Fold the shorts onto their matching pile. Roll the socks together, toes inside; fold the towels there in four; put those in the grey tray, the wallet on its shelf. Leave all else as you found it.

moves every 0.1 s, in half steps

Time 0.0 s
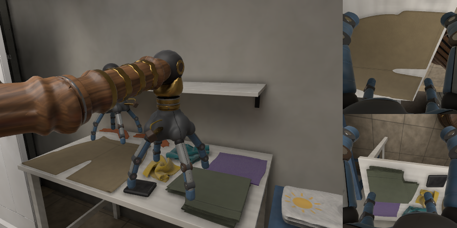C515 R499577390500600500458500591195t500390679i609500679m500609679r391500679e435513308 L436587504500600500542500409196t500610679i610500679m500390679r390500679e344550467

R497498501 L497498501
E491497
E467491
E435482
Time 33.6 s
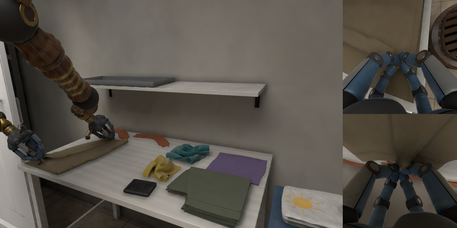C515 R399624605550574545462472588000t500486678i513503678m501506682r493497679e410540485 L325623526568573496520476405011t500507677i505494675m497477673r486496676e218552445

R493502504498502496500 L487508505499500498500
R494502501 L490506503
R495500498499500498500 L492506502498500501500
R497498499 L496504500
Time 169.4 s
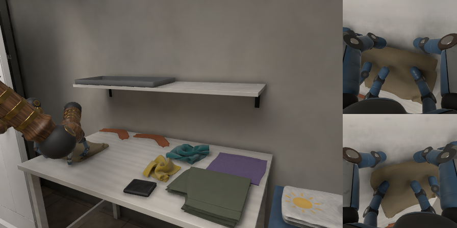C515 R363626533473593523475470592082t500449679i551500679m500550679r450500678e411562416 L335626548534593491410530469082t500550679i551500679m500449679r450499678e282578455

Lr498501501
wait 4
R499502498r499500500 L499502498
Lr497501501
hold
hold
Lr497502501
R498500501
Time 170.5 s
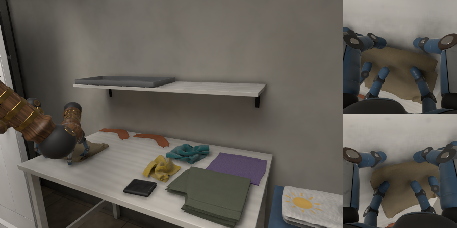C515 R363626533473593524475470592082t500449679i551500679m500550679r450500679e411562416 L335626547534593491410530469082t500550679i551500679m500449679r450500679e282578455

Rr498500500
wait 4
R497500499r498499501 L499502498
Lr497501500
hold
R497502499r499500501
hold
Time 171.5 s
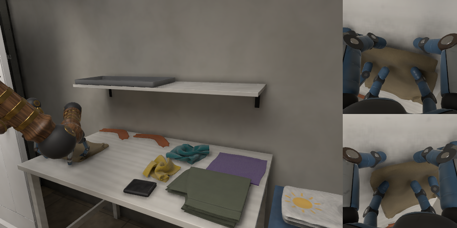C515 R363626533473593524475470592082t500449679i551500679m500550679r449500679e410562416 L335626547534593491410530469082t500550679i551500679m500449679r449500678e281578455

hold
R499500498 Lr497501501
R499502498502498499500t500506500i495500500m500495500r504500500 L497502499499500498500t500495500i495500500m500505500r503500501
R501504497505496497500r505500500 L496506502504500495500
R503506496508496498500t500506500i495500500m500495500r505500500 L495508503506502494500t500495500i495500500m500505500r504500501
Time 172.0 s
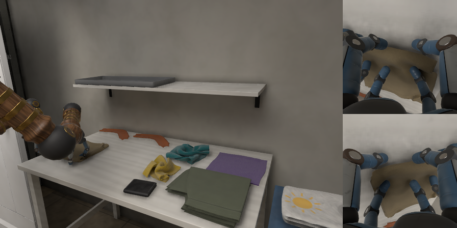C515 R363627533474593526473468591072t500455679i547500679m500546679r453500678e410562415 L335627548536593493410533470073t500546679i547500679m500453679r453499678e280579454

R504504498t500506500i495500500m500495500r504500500 L495506503t500495500i495500500m500505500r504500500
R504504500502500499500t500505500i495500500m500495500r504500500 L497504504502500499500t500495500i495500500m500505500r504501500
R505504502502500499500t500505500i495500500m500495500r504499500 L498504505502500499500t500495500i495500500m500505500r504501501
R504502500t500505500i495500500m500495500r504499501 L497504504t500495500i495500500m500505500r503501501
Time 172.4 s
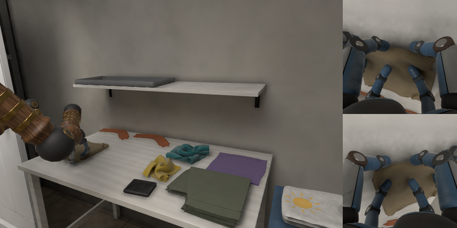C515 R364627533475593527473466590061t500461679i542500679m500542679r458501678e410563414 L334627549537593495410534472063t500540679i542500679m500458679r458499678e279579454

R503502501502500499500t500504500i495500500m500495500r503499501 L496504502501500497500t500495500i495500500m500505500r503501501
R503502501504500498500t500505500i495500500m500495500r503499501 L497504504t500495500i495500500m500505500r503501501
R502502499t500505500i495500500m500495500r504499500 L497504504502500499500t500495500i495500500m500505500r503501501
R504502500503500501500t500505500i495500500m500495500r504500500 L497504504502500499500t500495500i495500500m500505500r503501501
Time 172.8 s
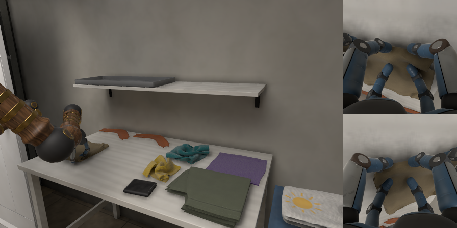C515 R366628534476593529472465589048t500468679i535500679m500535679r464501678e410563413 L334628551538593497411535472049t500533679i535500679m500465679r464499678e278579454

R504502500504500498500t500505500i495500500m500495500r504499500 L497504504501500497500t500495500i495500500m500505500r503501501
R503502501504500498500t500505500i495500500m500494500r503499501 L497504504503500496500t500495500i495500500m500505500r503501501
R503502501504500498500t500504500i495500500m500494500r503499501 L496504502504500498500t500495500i495500500m500505500r503501501
R503502501504500498500t500505500i495500500m500494500r504499501 L496504502504500498500t500494500i495500500m500505500r503501501
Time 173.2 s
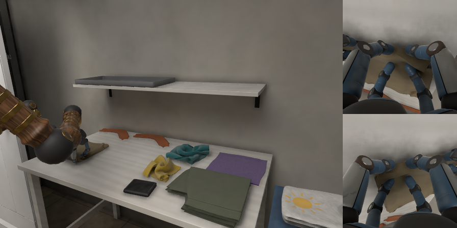C515 R367628534477592531472463588037t500473679i530500679m500529679r468501678e410564411 L333628551539592499411537473040t500529679i530500679m500470679r468498678e277580453

R504502500504500498500t500505500i495500500m500494500r504499501 L497504504503500496500t500494500i494500500m500505500r504502501
R504504500t500505500i494500500m500494500r504499500 L498504505t500494500i494500500m500505500r504502501
R503502501503500501500t500505500i494500500m500494500r505499500 L497504506502500499500t500493499i494500499m500506500r505502500
R504502503t500506499i494500499m500494499r505499500 L497504506t500498499i493500499m500506500r506503500
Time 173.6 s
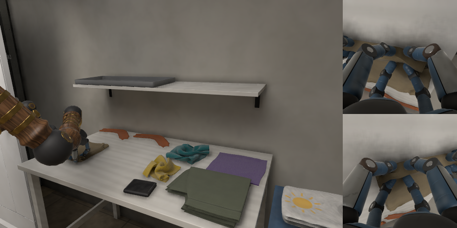C515 R368628534478592533472461588025t500478679i525500680m500523680r473501679e410564410 L333628553540592501412539473029t500524680i525500680m500475679r472497679e276580453

R505502502t500506499i493500499m500493499 L498504505i493500500m500506500r506503500
R505502502t500506499i493500499m500493499r505498500 L499504507m500507500r506504500
R505502502t500506499m500493499r506498500 L497504508i493500499m500507499r506504499
R505502502t500502499i493500499m500495499 L497504506i491500498m500508499r507504499
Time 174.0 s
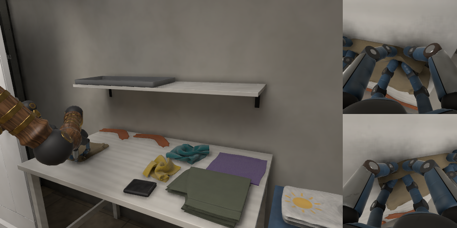C515 R369628535477591534472461587019t500482680i521500680m500520681r477503680e411564410 L333628554540591501412539474023t500524680i521499681m500482680r478496679e277580454

R506504503i492500499m500497498r501497499 L497504506i491500498m500508499r501504499
R507504501i491500499 L497504506i496501498m500507499
R506504499499500498500i491500498 L496504505m501508498
Ri491500498 L495504503m501509498
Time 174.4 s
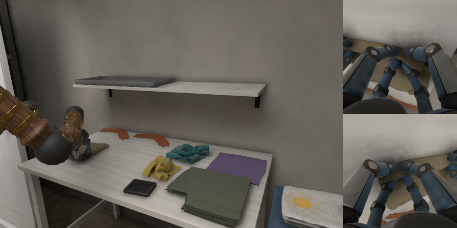C515 R370628535477591534471461587019t500481679i514500681m500520680r477503679e411564410 L333628555541591500412539474018t500524680i520500681m500487681r478497678e278579455

R504502500i491500498r501497500 Lt500495498i489500495m501509495r505504498
Ri490500500 Lt500482490i471500483m500526482r522503487
Rt500506497i489500494m500489495r508497497 Lt500471482i456500468m500540467r537503474
Rt500519489i471499478m500471482r526497485 Lt500470480i453499462m502543462r539503470
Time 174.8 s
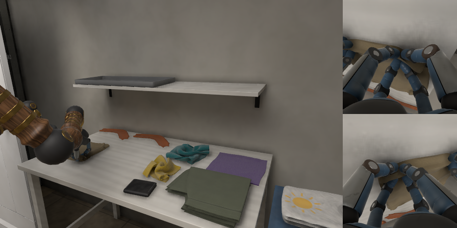C515 R370628535477591534471461587017t500483679i511501682m500520680r478503679e411564410 L333628555541591500412539474005t500516676i515502679m498492678r486497674e278579455

Rt500529481i457499462m500456468r540497472 Lt500474482i456498463r534503473
Rt500530479i454500458m501454463r541497468 Lt500476483
Rr534495474
Ri456501460r530494477
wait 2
R504496498 L492498502
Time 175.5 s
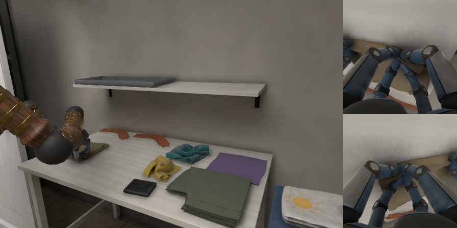C515 R370628536477591534471461587009t500487677i509499679m499515678r489506672e411564411 L333628555541591500412539474004t500515675i514502679m498492678r486497674e278579455

R504490500 L495492503
R504482503 L497484504
R504474503 L497476504
R504472503m501458465 L497472504i457497464
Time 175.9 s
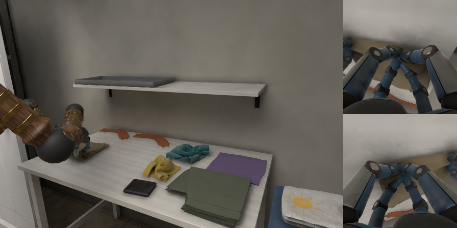C515 R370625536477591534471461587008t500487677i509499680m499515678r490506672e411563412 L334625555541591500412539474003t500515675i514503678m498492677r487497674e279579455

R505472502 L497472504
R505470502e515484510 L497472504
R504470503 L496472505
R504472503 L497472506
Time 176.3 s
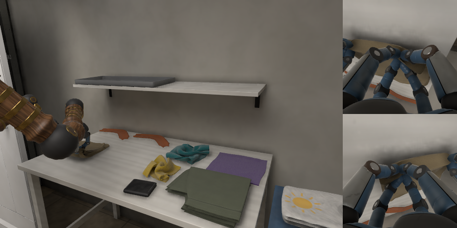C515 R370619537478592534471461588008t500487677i509499680m499515678r490506672e414561413 L334619556541591501412539474003t500515675i514504678m498493677r487497674e281578457

R505472502 L497474506
R506470503 L498472505e524488512
R505472504 L498472505
R505474504 L498474505
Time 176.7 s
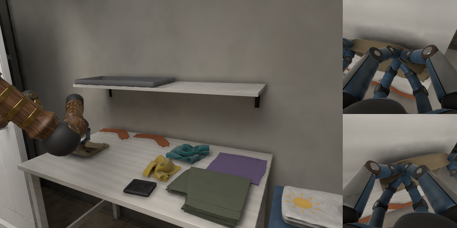C515 R371614538478592534471461588008t500487677i509499680m499515678r490506672e415559415 L335614557541591500412539474003t500515675i513504678m498493677r487497674e284576458

R504478503 L497478506
R504482500 L497482504
R504486500 L496488502
L496492500
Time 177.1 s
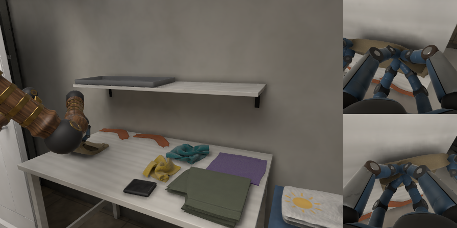C515 R371611539478592533471461588008t500487677i509499680m499515678r490506672e416558416 L336610558541591501412539474003t500515675i513504678m498493677r487497674e286575459

R502494499
hold
hold
R506490503 L497490506
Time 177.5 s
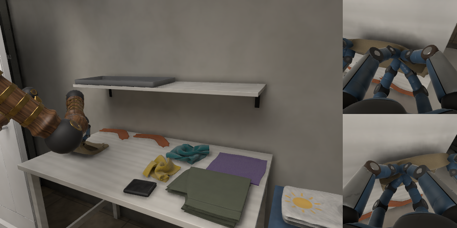C515 R371610539478592533471461588008t500487677i509499680m499515678r490506672e416558416 L336610558540591500412539474003t500515675i513504678m498493677r487497674e286575459

R510480511 L502482512
R512470519500502500500 L506472520
R512462523 L509464525499498503500
R515458524498502501500 L509460525
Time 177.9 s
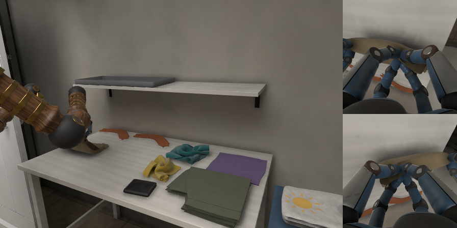C515 R373605543478592533472461588008t500487677i509499680m499515678r490506672e418554420 L338605562540592500412539473003t500515675i513504678m498493677r487497674e291572464

R514456522e518468534 L508458523
R512454519499502498500e517468532 L507456521500498500500
R511452517499504498500e513472529 L505454518498496501500
R509452513e511474526 L504452516
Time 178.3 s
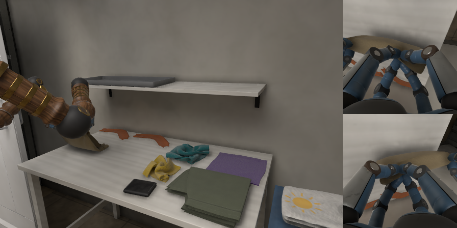C515 R375597547478592532473462589008t500487677i509499680m500515678r490506672e421548426 L340597566540592500412538472003t500515675i513504678m498493677r487497674e297567469

R508450511e511474521 L502450512501498502500
R505448509504502498500e511478517 L501450511504498500500
R506448506505502497500 L499450507506498499500
R504450503505502497500 L498450505506498499500
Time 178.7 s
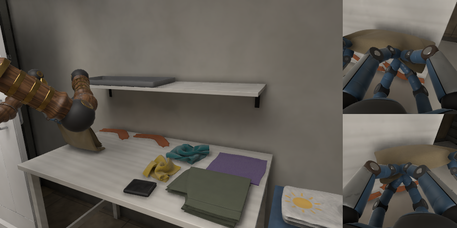C515 R377586550479592534474461588008t500487677i509499680m500515678r490506672e423544429 L341586569540592502412539471003t500515675i513504678m498493677r487497674e301564473

R502448504507502496500 L498448505505500497500e521480509
R504448503506502494500 L498448505507500496500e536472504
R503448501504502495500 L498448505507498496500e570452490
R502448499507502496500 L498450501506498499500e579444487
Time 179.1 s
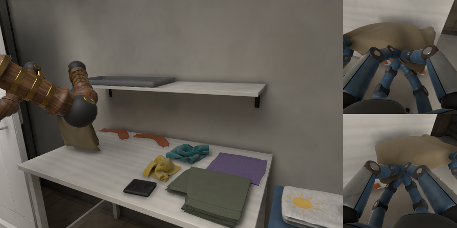C515 R377575552482591538474458587008t500487677i509499680m500515678r490506672e425541431 L342575571543590507414543472003t500515675i513504678m498493677r487497674e310558472

R503448496507500496500 L498450496506498499500e570446488
R496452488505500497500 L492452489506498499500e569442481
R489454479505502497500 L485454481504500500500e569438477
R487458471 L481460472504500500500e559444475
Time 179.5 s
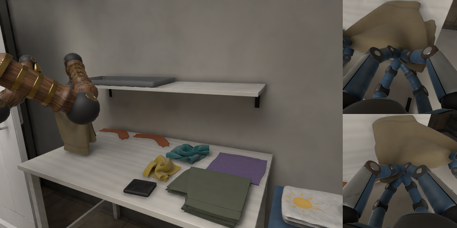C515 R376565550484589543474455585008t500487677i509499680m500515678r490506672e427539430 L341565568545589511415546473002t500515675i513504678m498493677r487497674e325545467

R484464465503502496500 L479466468e551450473
R481470465503500496500 L477472465503498501500e541458471
R479478461504500498500 L476478463503498501500e532468472
R478486458 L475486461e528472472
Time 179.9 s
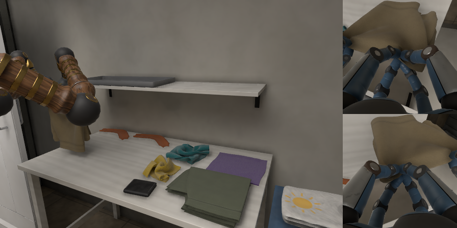C515 R372559542486588545474453584008t500487677i509499680m500515678r490506672e428540427 L337559561546588514416548474002t500515675i513504678m498493677r487497674e335536459

R477490456 L474492459e526472473
R478492455 L473494458e524472472
R477494456 L473494458e520476474
R477496456 L471494459e520476474
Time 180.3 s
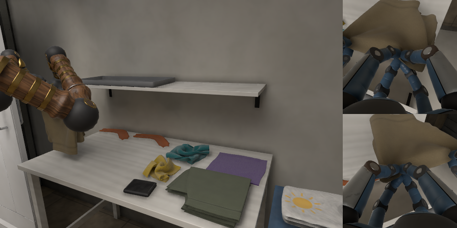C515 R368558533486588545474452584008t500487677i509499680m500515678r490506672e428543423 L332559551546588514416548474002t500514675i513505678m498493677r487497674e340531452

R477496456 L472494460e517478477
R478496458 L474496459e515480476
R478496458 L474496459e513480477
R479496459 L475496466e518472479
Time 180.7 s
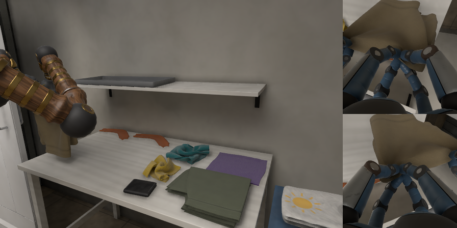C515 R363558525486588545474452584008t500487677i509499680m500515678r490506672e427546419 L328558543545588514416547474002t500514675i513505678m498493677r487497674e344526445

R481496465499500498500 L478496471e519466485
R486498473 L482496478501500502500e515470490
R491498482 L485496485e511476494
R494498489 L492498493e504488500
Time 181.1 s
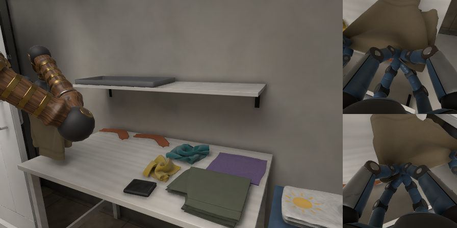C515 R360558518486588545474453584008t500487677i509499680m500515678r490506672e426548417 L324558536545588514416547474002t500514675i513505678m498493677r487497674e347519441

Le502496504
hold
L495496503
hold
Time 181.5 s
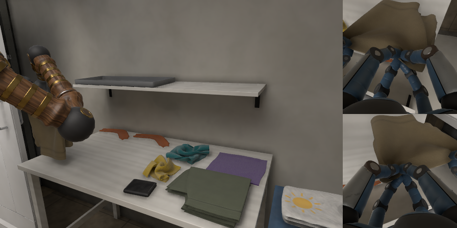C515 R359558518486588545474453584008t500487677i509499680m500515678r490506672e426548417 L324558536545588513416547474002t500514675i513505678m498493677r487497674e348518441

R501496497
hold
hold
hold
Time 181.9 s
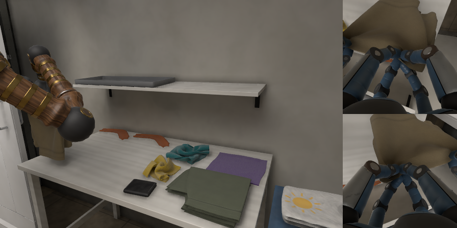C515 R360558517486588545474453584008t500487677i509499680m500515678r490506672e426548417 L324558536545588513416547474002t500514675i513505678m498493677r487497674e348518441

hold
hold
hold
hold
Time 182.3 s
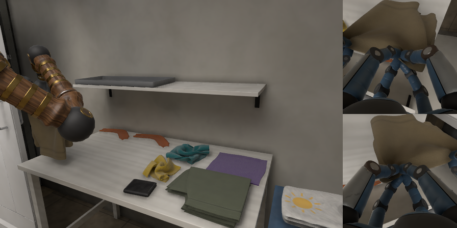C515 R360558517486588545474453584008t500487677i509499680m500515678r490506672e426548417 L324558536545588513416547474002t500514675i513505678m498493677r487497674e348518441

hold
hold
hold
hold
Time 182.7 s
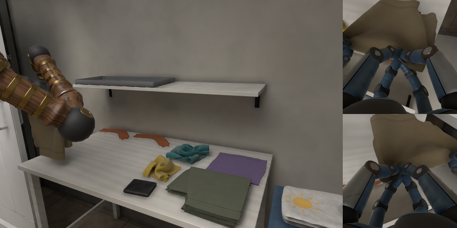C515 R360558517486588545474453584008t500487677i509499680m500515678r490506672e426548417 L324558536545588513416547474002t500514675i513505678m498493677r487497674e348518441

hold
hold
hold
hold
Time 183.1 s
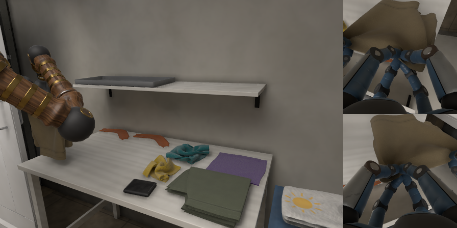C515 R360558517486588545474453584008t500487677i509499680m500515678r490506672e426548417 L324558536545588513416547474002t500514675i513505678m498493677r487497674e348518441

hold
hold
R499498498
Re500496496 Le497500504
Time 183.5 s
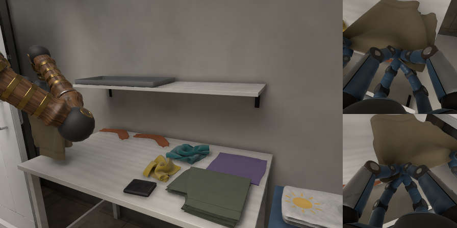C515 R360558517486588545474453584008t500487677i509499680m500515678r490506672e426548417 L324558536545588513416547474002t500514675i513505678m498493677r487497674e348518441

Re498492492 L495498503e496496502
Re498490488 Le496492500
Re497488486 Le495490498
R499500498e493484483 Le495486498
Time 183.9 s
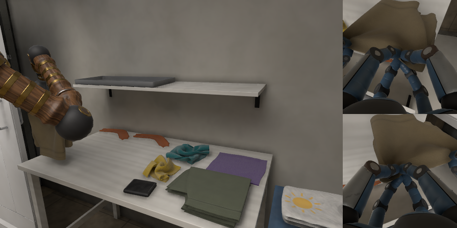C515 R360558517486588545474453584008t500487677i509499680m500515678r490506672e426546415 L324558536545588513416547474002t500514675i513505678m498493677r487497674e347516440

Re491482480 Le494482497
Re491480478 Le491480496
Re491478478 Le491478496
Re492476477 Le491476496
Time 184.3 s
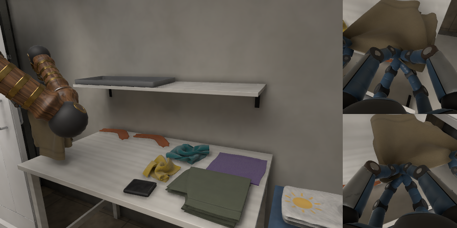C515 R359558518486588545473453584008t500487677i509499680m500515678r490506672e424542411 L324558536545588513416547474002t500514675i513505678m498493677r487497674e346511439

R501498497e491474478 Le491476496
Re491474480 Le491476496
Re492474481 Le492478497
Re493476483 Le492480497
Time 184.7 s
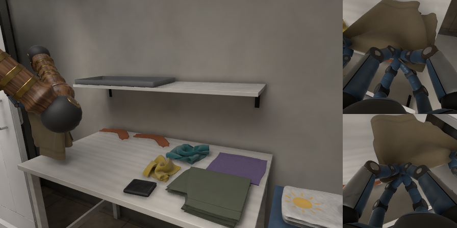C515 R360558517486588545474453584008t500487677i509499680m500515678r490506672e422537406 L324558536545588513416547474002t500514675i513505678m498493677r487497674e344505437

R499496498e493478486 Le493482499
Re494482489 Le494484501
Re495484491 L495496503e494488501
Le495494503
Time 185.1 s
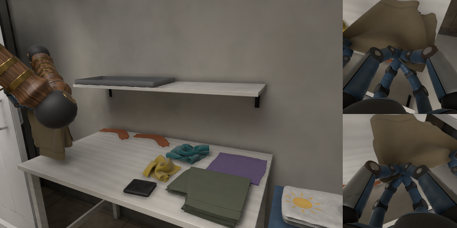C515 R359558517486588545473453584008t500487677i509499680m500515678r490506672e420533403 L324558536545588513416547474002t500514675i513505678m498493677r487497674e343501436

hold
hold
hold
hold
hold
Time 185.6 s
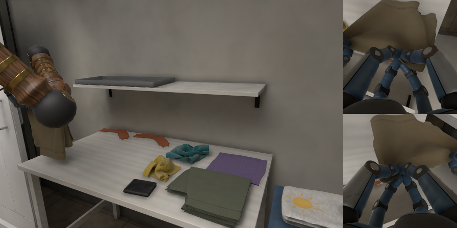C515 R359558518486588545474453584008t500487677i509499680m500515678r490506672e420532403 L324558536545588513416547474002t500514675i513505678m498493677r487497674e343501436

B500497500
B501493500
B501487500
B501482500
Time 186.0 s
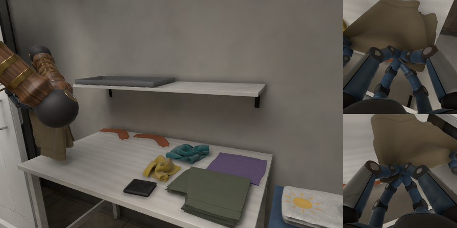C515 R363558516486588545473453584008t500487677i509499680m500515678r490506672e422532402 L327558535545588513416547474002t500514675i513505678m498493677r487497674e346501434

B502477500
B503472500
B503467500
L498496501 B503463501
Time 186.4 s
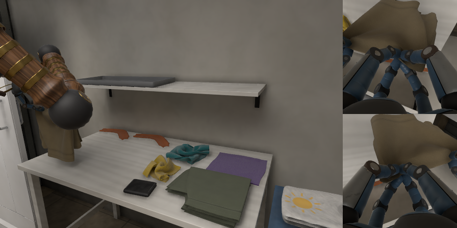C515 R375558511486588545473453584008t500487677i509498680m500515678r490506672e434532397 L340558530545588513416547474002t500514675i513505678m498493677r487497674e357501430

B503459501
B504455500
B504452500
B505449500
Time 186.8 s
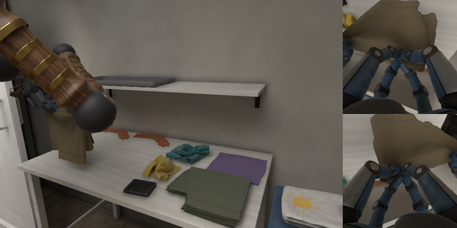C515 R394558503486588545473453584008t500487677i509498680m500515678r490506672e452532389 L358558521545588514416547473002t500514675i513505678m498493677r487497674e375501422

B505445500
B505443500
B505442501
B505440500
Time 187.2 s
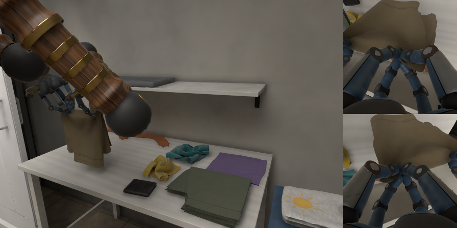C515 R418558493486588545473453584008t500487677i509498680m500515678r490506672e475532380 L382558512545588514416547473002t500514675i513505678m498493677r487497674e398501412

B505439500
B505438501
B505438501
B506439500
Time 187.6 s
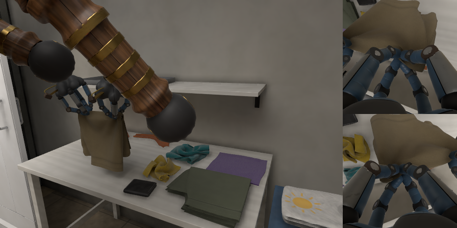C515 R443558483486588545473453584008t500487677i509498680m500515678r490506672e500532370 L407558501545588514416547473002t500514675i513505678m498493677r487497674e423501402

B506440500
B505441500
B505442500
B505444500
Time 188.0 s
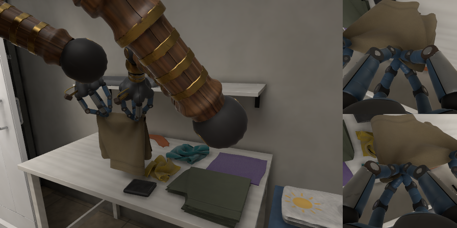C515 R467558473486588545473453584008t500487677i509498680m500515678r490506672e525532360 L432558491545588514416547473002t500514675i513505678m498493677r487497674e448501392

B504447501
B504451500
B504454500
B504457500
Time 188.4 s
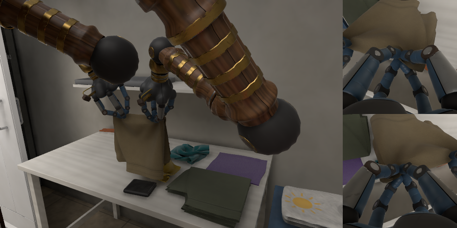C515 R487558465485588545473453584008t500487677i509499680m500515678r490506672e545532351 L452558483545588514416547473002t500514675i513505678m498493677r487497674e468501383

B503461501
B503465500
B503470500
B502475500
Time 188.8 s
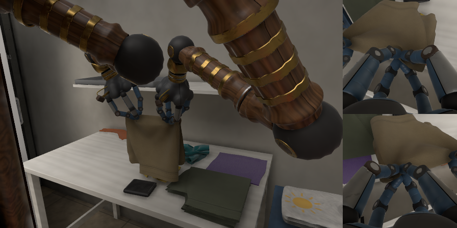C515 R499558459485588545473453584008t500487677i509499680m500515678r490506672e560532345 L464558478544588514416547473002t500514675i513505678m498493677r487497674e483501378

B502480500
B501485500
B501490500
B500495500
